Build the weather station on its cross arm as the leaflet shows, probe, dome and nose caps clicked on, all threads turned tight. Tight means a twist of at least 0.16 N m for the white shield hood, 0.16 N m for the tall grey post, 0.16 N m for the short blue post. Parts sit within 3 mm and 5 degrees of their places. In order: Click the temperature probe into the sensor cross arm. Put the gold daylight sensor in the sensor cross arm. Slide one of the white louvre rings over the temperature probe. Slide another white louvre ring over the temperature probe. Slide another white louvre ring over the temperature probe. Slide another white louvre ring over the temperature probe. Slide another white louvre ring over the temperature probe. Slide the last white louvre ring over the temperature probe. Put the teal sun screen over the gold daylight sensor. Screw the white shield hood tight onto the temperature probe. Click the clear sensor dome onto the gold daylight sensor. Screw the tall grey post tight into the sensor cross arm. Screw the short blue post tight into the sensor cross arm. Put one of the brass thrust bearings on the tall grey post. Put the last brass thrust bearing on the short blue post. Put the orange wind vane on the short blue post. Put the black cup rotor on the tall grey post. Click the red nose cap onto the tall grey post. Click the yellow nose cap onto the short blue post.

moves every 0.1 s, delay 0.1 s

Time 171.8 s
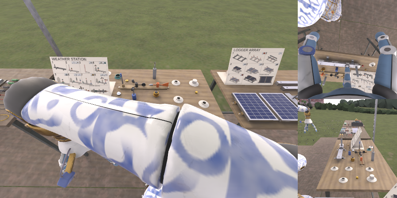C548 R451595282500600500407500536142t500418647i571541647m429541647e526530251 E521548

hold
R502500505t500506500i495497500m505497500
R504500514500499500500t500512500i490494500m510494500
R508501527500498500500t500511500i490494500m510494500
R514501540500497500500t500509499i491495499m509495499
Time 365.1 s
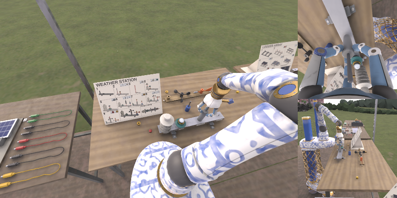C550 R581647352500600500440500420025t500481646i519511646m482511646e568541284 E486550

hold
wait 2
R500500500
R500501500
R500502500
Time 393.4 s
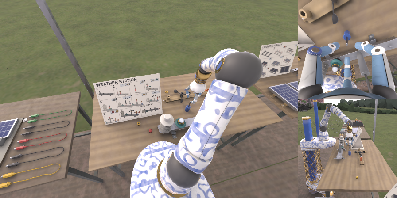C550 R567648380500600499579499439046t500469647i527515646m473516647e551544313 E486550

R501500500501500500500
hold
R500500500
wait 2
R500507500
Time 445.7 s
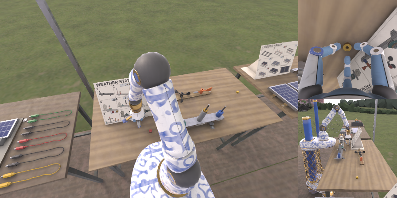C550 R476679350500600500478500597040t500472647i524514646m476514647e496547316 E486550

R500509500
R500504500
R500501500
hold
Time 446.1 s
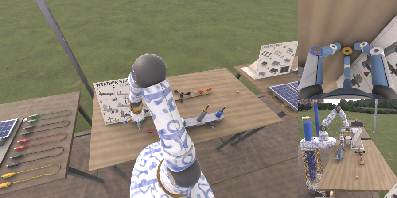C550 R476682351500600500478500598040t500472647i524514646m476514647e495548318 E486550

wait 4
Rt500505500i496497500m504497500
hold
Rt500505500m505497500
Rt500505500i496498500m505498500
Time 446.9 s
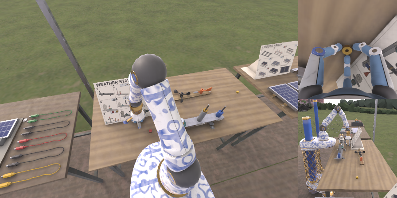C550 R476682351500600500478500597031t500477647i520512646m479512647e495548317 E486550

Rt500505500i496498500m505498500
Rt500505500i496498500m505498500
Rt500505500i496498500m505497500
Rt500501500i500499500m504497500
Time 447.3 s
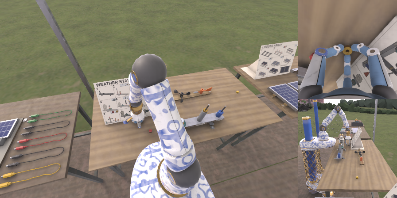C550 R476682351500600500478500597023t500482647i517510647m483510647e495548317 E486550

Rt500503498i496497498m504497498
Rt500508496i490494495m510494495
Rt500512494i485492492m514492492
Rt500512494i485492492m514492492
R500493500
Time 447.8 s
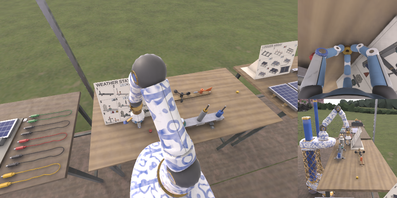C550 R476682351500600500478500597020t500483646i515510646m485509646e495548318 E486550

R501481500i487491493
R507468501500501500500t500511495
R514458501500503500500
R521454502500506500500
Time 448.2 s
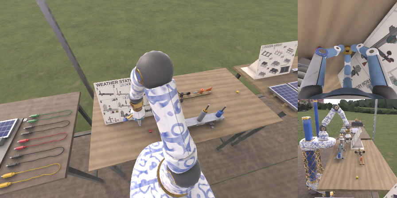C550 R480669351500600500480500598019t500483646i516509646m485510646e501540309 E486550

R527455503500507499500
R532458503499508499500
R535461503499509500500
R538463503500510500500
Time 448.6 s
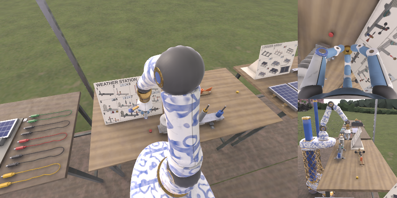C550 R493651352500600500491500600019t500483646i516509646m485510646e512532297 E486550

R540465503500510499500
R542467504499510499500
R544469504499511499500m512491493
R545472504500512499500
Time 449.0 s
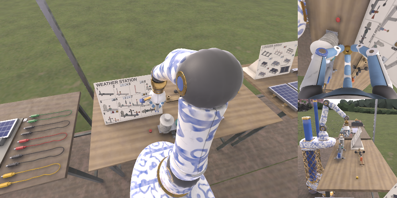C550 R511636353500600500507500600019t500483646i516509646m485509646e520529287 E486550

R546474504500512499500
R547476504499512499500
R548477505499512499500
R549480505500512499500
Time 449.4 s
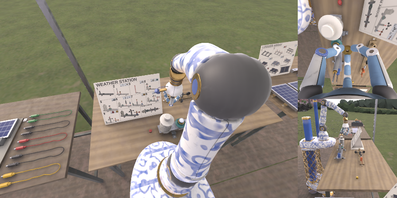C550 R531625355500600500525500597019t500483646i516509646m485509646e524528283 E486550

R550483504500512499500
R551485504500513499500
R552488504500513499500
R552491504500513499500
